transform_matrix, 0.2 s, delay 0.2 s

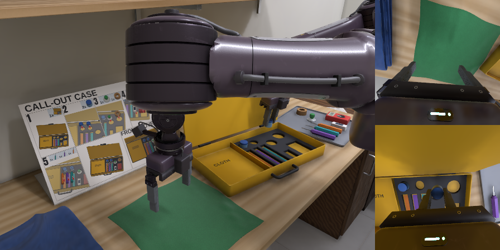R 448 -346 873, 15 -6 -99, -32 -95 1, 29. L 453 244 906, 0 0 -100, 0 -100 0, 110. Base. Camera 80 684 1365, 53 -72 -44, -80 -59 0
right matrix: 0.936 -0.321 0.148 0.448 -0.316 -0.947 -0.057 -0.346 0.158 0.006 -0.987 0.873; gripper: 0.029
left matrix: 1.000 0.000 -0.003 0.453 0.000 -1.000 -0.001 0.244 -0.003 0.001 -1.000 0.906; gripper: 0.110
base: 0.000 0.000 0.000

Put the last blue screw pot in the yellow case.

right matrix: 0.923 -0.354 0.148 0.476 -0.349 -0.935 -0.058 -0.288 0.159 0.002 -0.987 0.834; gripper: 0.025
left matrix: 1.000 0.000 -0.003 0.453 0.000 -1.000 -0.002 0.245 -0.003 0.002 -1.000 0.906
